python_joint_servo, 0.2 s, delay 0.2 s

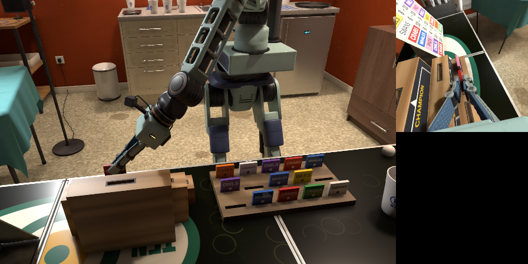R joints 21 62 -21 83 125 -25 112, 485 -521 137, -3 -69 -72, -100 4 1, 8. Torso joints 373. Base. Camera 1135 -416 596, -85 15 -50, 18 98 -2
arm.servo_j([0.372, 1.089, -0.367, 1.446, 2.189, -0.442, 1.952])
arm.gripper.move(0.008)
torso.move(0.373)
base.move(0.000, 0.000, 0.000)

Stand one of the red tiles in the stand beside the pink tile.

arm.servo_j([0.391, 1.132, -0.367, 1.400, 2.184, -0.428, 1.955])
arm.gripper.move(0.000)
